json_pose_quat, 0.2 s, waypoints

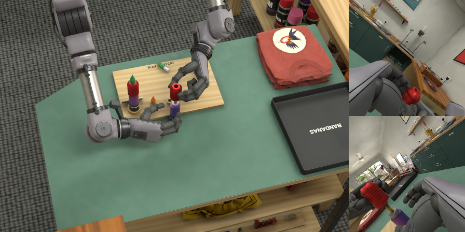R 257 33 888, -59 77 -23, 79 61 0, 46, tips 15 16 124, 23 77 125, 5 78 125, -11 40 66, -27 37 60. L 238 61 964, 39 -90 -20, -92 -40 -1, 27, tips 15 -25 124, 22 -67 125, 5 -67 125, -12 -42 56, -28 -39 51. Base. Camera 1181 -223 2321, -53 16 -83, 25 97 3
{"right": {"position": [0.257, 0.033, 0.888], "rotation": [0.557, -0.346, -0.702, -0.277], "gripper": 0.046, "thumb": [0.015, 0.016, 0.124], "index": [0.023, 0.077, 0.125], "middle": [0.005, 0.078, 0.125], "ring": [-0.011, 0.040, 0.066], "little": [-0.027, 0.037, 0.060]}, "left": {"position": [0.238, 0.061, 0.964], "rotation": [0.344, 0.645, -0.427, 0.533], "gripper": 0.027, "thumb": [0.015, -0.025, 0.124], "index": [0.022, -0.067, 0.125], "middle": [0.005, -0.067, 0.125], "ring": [-0.012, -0.042, 0.056], "little": [-0.028, -0.039, 0.051]}, "base": [0.000, 0.000, 0.000]}

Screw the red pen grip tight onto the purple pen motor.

{"right": {"position": [0.255, 0.036, 0.883], "index": [0.024, 0.077, 0.125]}, "left": {"position": [0.238, 0.062, 0.957], "rotation": [0.344, 0.644, -0.428, 0.533], "gripper": 0.013, "thumb": [0.016, -0.037, 0.122], "index": [0.022, -0.062, 0.124], "middle": [0.005, -0.061, 0.123], "little": [-0.027, -0.039, 0.051]}}
